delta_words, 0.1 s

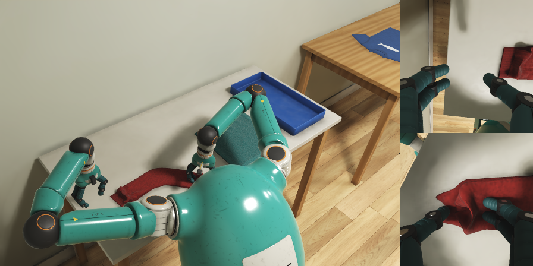R 59 1158 1058, -5 100 1, -98 -5 17, 48, tips 0 -33 145, 12 32 147, -12 32 147. L -328 1078 884, 1 100 0, 71 0 71, 49, tips 0 34 146, 12 -33 146, -12 -32 147. Base. Camera 1976, 3 65 76, 100 -5 0

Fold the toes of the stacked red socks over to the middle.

R left 3 down 4 close 9t500505500i500495500m500495500 L right 0t500500500i500500500m500500500 B500500500
